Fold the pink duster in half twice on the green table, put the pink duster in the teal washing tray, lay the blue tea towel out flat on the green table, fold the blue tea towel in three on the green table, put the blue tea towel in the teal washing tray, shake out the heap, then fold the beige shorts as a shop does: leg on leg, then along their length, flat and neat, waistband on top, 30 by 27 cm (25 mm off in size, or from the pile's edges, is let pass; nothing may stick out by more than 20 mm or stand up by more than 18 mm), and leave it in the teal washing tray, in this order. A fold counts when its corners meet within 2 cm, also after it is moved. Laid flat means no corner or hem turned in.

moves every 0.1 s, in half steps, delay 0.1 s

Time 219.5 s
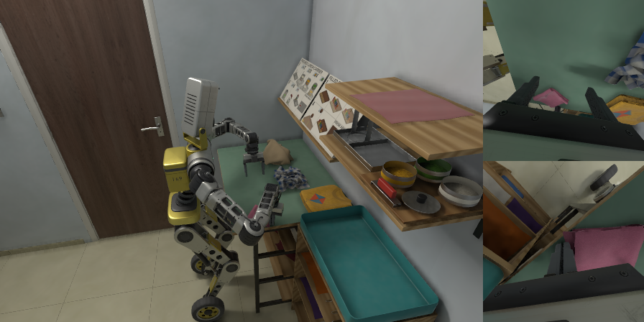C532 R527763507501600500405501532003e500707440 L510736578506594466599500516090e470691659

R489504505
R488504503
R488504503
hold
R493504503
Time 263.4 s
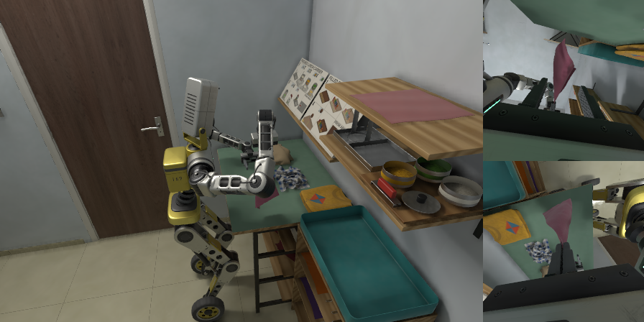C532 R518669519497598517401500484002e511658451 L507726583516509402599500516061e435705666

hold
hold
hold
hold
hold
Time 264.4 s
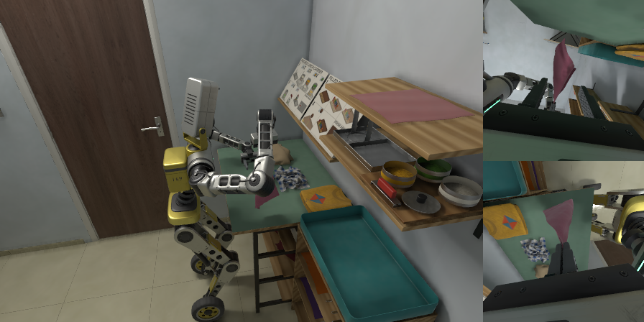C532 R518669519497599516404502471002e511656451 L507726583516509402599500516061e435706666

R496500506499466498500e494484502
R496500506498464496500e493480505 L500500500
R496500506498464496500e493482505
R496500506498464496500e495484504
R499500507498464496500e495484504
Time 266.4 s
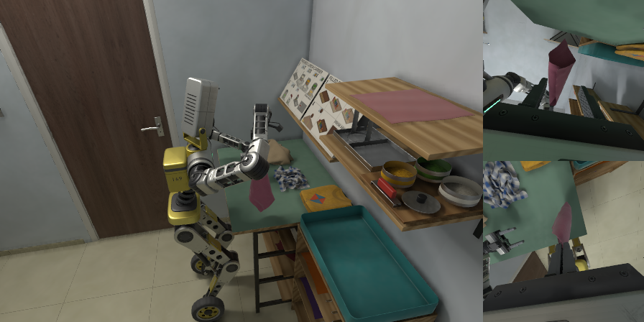C532 R514669526497600503507503400002e506640458 L507726583516509402599500516061e435706666

R497498508498464496500
R498500505498468496500
R500502504499474498500
R500500504499480498500e498494505
R499500503499484498500
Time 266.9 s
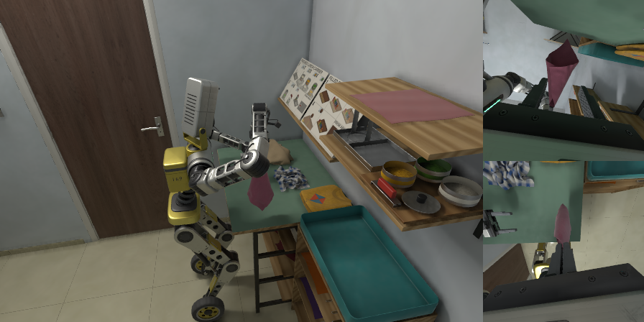C532 R514670528499600501536501407002e506639460 L508726583516509402599500516061e435706666

R498498501499490498500
R500500500
hold
hold
hold
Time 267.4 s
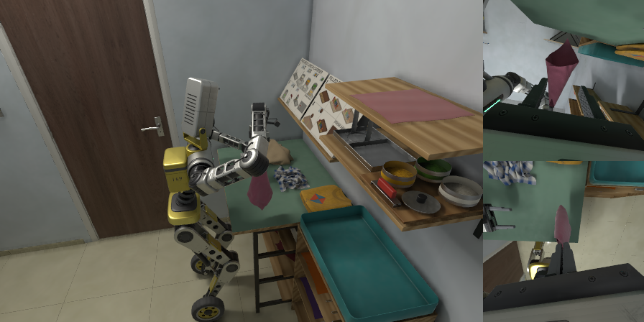C532 R514669528500600500541500409002e506638460 L507726583516509402599500516061e435706666

hold
hold
hold
hold
hold
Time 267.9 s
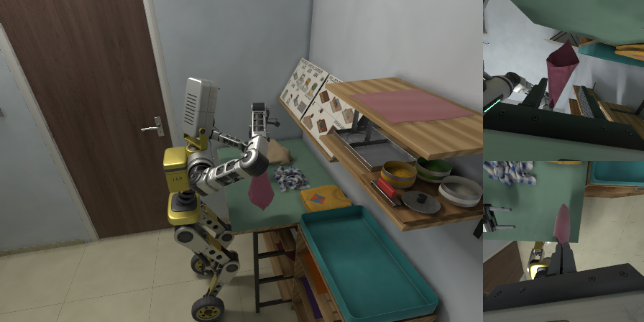C532 R514669528500600500541500409002e506638460 L508726583516509402599500516061e435706666

hold
hold
hold
hold
hold
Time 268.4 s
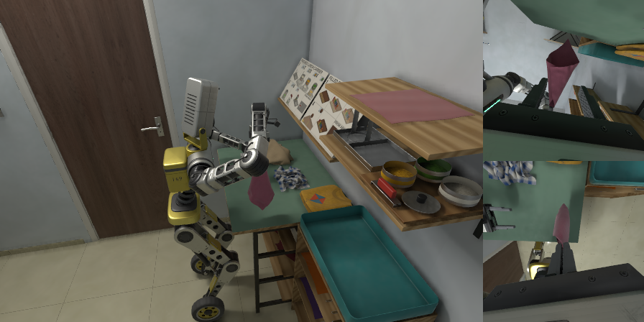C532 R514669528500600500541500409002e506638460 L508726583516509402599500516061e435706666

hold
hold
hold
hold
hold
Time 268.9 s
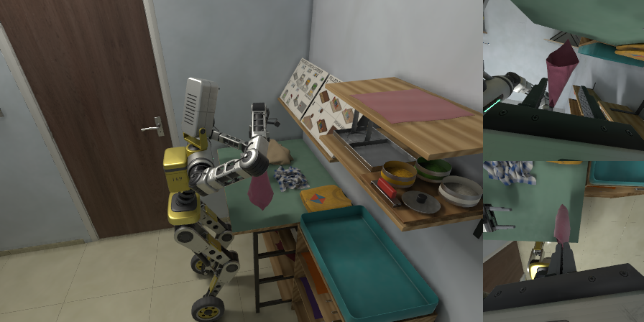C532 R514669528500600500541500409002e506638460 L508726583516509402599500516061e435706666

hold
hold
hold
hold
R497500514e498490512 L499500507503498503500e492498501
R496498532e501486528 L498500516509498507497e489488505
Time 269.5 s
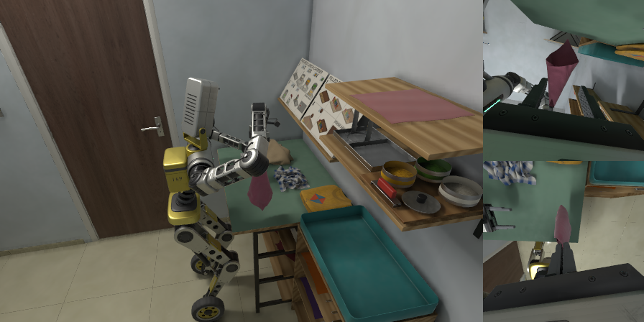C532 R514669528500600500541500409002e506638460 L508726583516509402599501516061e435706666

R494498546e505484541 L496502526514496511500
R493498555 L496502530517496514500
R490498563 L495502535520494515500
R490498568 L497502538521494517500
R492500567e501486563 L497504538521494519500
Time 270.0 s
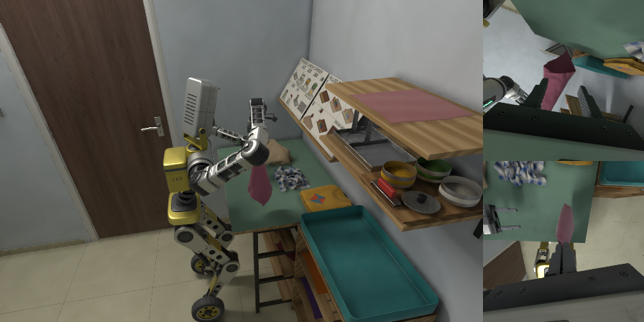C532 R512669543500600500541500409002e507635472 L507726591519526405597510522058e431698669

R493500564e498486560 L496504537524494520500
R491498560e497492558 L495504535525494522500
R493498555e496494552 L496504532525494522497
R494500546 L496506530524494520500
R495500539 L497506528524492520500
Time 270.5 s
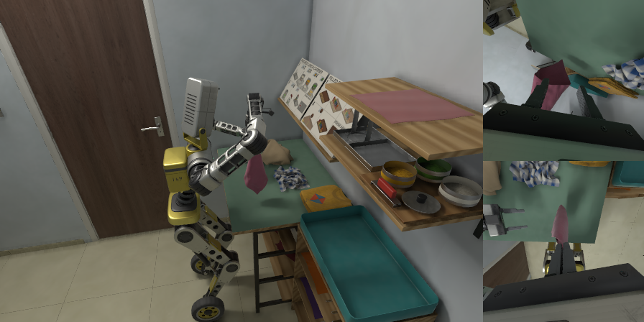C532 R510669559500600500541500409002e507632488 L506727600516550415592523531055e429689670

R495500533 L498506525524492520500
R496504526 L499506522524492520500
R495512519 L500506520524488520500
R496522517 L502506519523486518496
R497534514 L502508519523486518500
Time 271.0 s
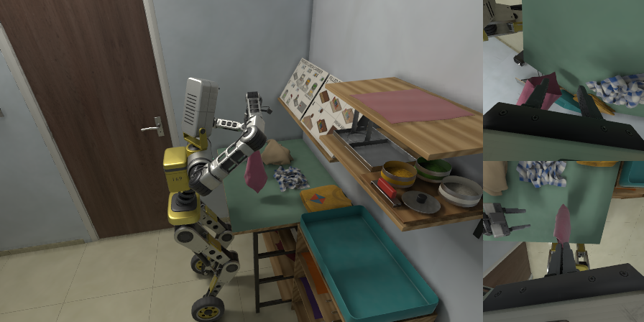C532 R509670567500600500541500409002e507632496 L505729607512570430584531545055e431688671

R498542512e506510504 L503510516523484518500
R500544504503500501500e508510494 L502508510521482517500
R500544496505502502500 L500508504520482515496
R504546479510504502500 L499508498518482516500
R508548464512504502500 L499508492515480515500
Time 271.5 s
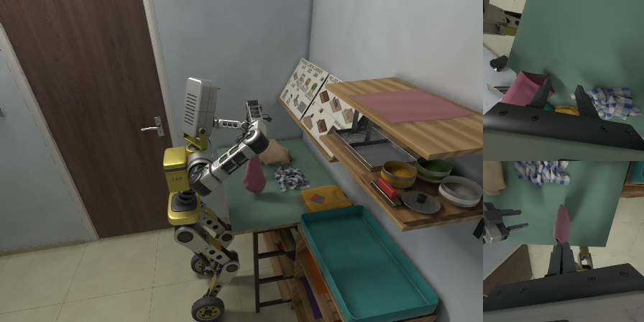C532 R509682568499600503540503409002e509636496 L505731610509585448570532564047e435690670

R508546453512504502500 L498508486513480514500
R508542448510504502500e512524427 L496508486512480512500
R508542448511504504500e508524427 L497506484511482510500
R509544450511504504500 L498506481511482510496
R509544450510504502500 L499506478511480510500
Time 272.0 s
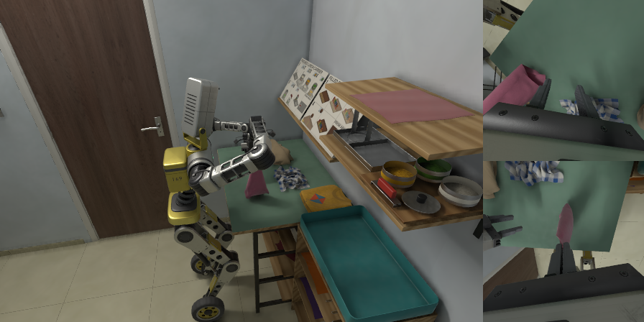C532 R511694555497599514536514408002e514643477 L505733606507591460553531579046e441693669

R509544450510504502500 L499506477510480509500
R506542449510506502500 L498506475509482507500
R508542448508506503500 L499506472509482507500
R508542448508504503500e482532434 L500506470510480509500
R508542448510504502500 L499506468508480509497
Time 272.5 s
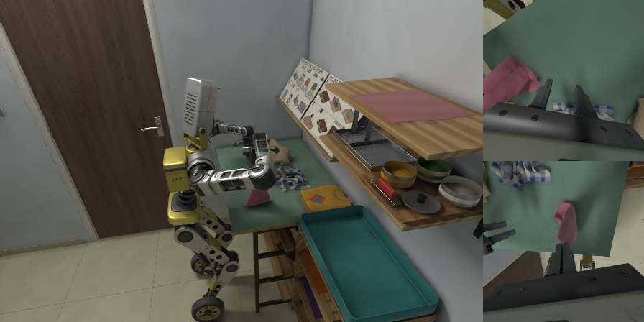C532 R513706541496597523531523408002e513653458 L505735599507595470535526590043e450698666

R508542448510504502500 L498506466508482508500
R510542448508504503500 L498506466509482507500
R511544450508504503500 L498506466509480507500
R509544450510504502500 L498506466509480507500
R507544451510504502500 L500506465509484507500
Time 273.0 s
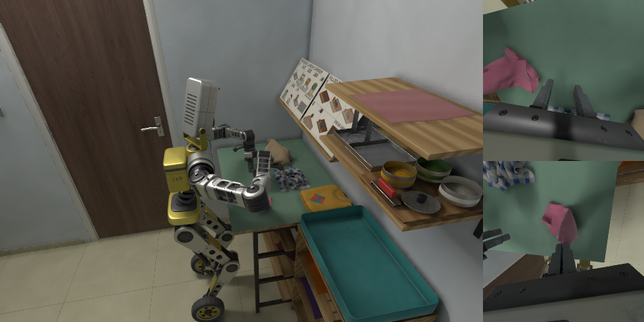C532 R516718527494595531527531409002e506664440 L504736590504598480515519597040e463703660

R507544451508504503500 L499506463509486505497
R509546450508504503500 L499506463506488504500
R509546450508504503500e451524458 L501506462505490502497
R508546453508504503500e454520465 L500508461507490501500e541494469
R508546453508504503500 L500508461507490501500e542480471
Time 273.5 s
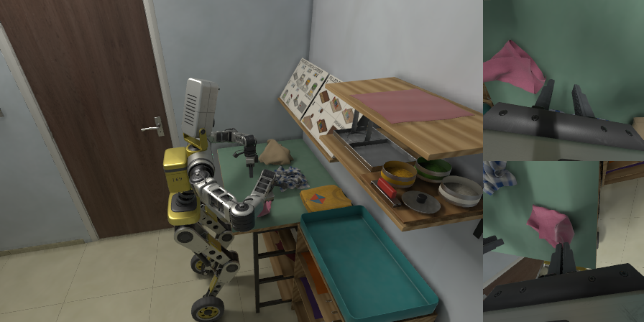C532 R518731513493592539523540411002e493673427 L504738580503599487503513599035e475707651

R507548451506504504500 L500508461505490502500e540476472
R508548453506504504500 L500508459505490502500e540482467
R510548452507504501500 L501508458505490502500e540488461
R508548453507504501500 L501508456505492502497e538492457
R508548453508504503500 L500508454505492502500e537494454
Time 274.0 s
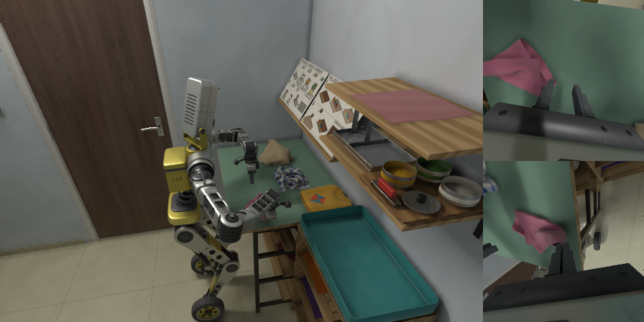C532 R520744500492589546518546413002e482679420 L504741569502600494493507600035e486702642

R509548455508504503500 L499508457505490502500e534490453
R507544460508504503500 L500508461505490502500e529492457
R505538465505504502500 L500508465505492502500e524498459
R503530472503502501500 L501506471504494500500e519496468
R505520481503502501500 L500504480e513490479
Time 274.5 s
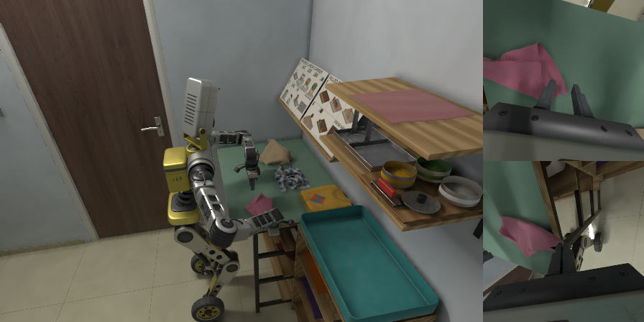C532 R521756489492585551514552416002e476682417 L504743558500600499485501599032e495700630

R502512490 L500502489500498500500e507492491
R501504497
hold
hold
hold
L502502490
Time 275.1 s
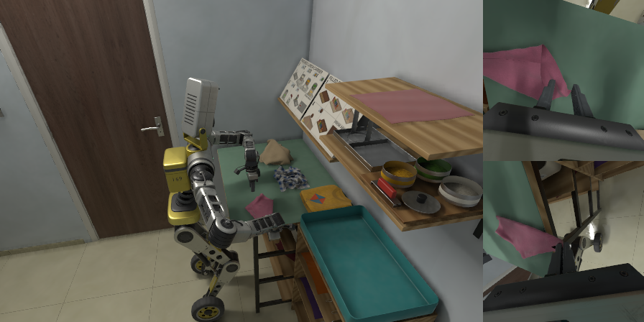C532 R522758487492585552514553416002e475682417 L504743556500600500483500599032e497699627

L503508481500498500500
L503512472500496500500
L505516467500496500500
L504520463500494500500
L506524463500494500500
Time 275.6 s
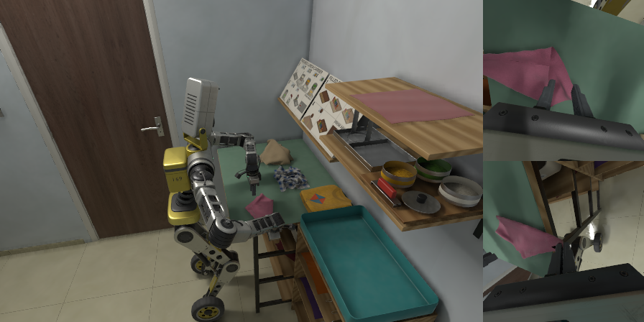C532 R522758487492585552514553416002e475682417 L505746549500600500481500598032e498700621

L506524463500494500500
L505526465500494500500
L505530467
L505530467500496500500
L505528472
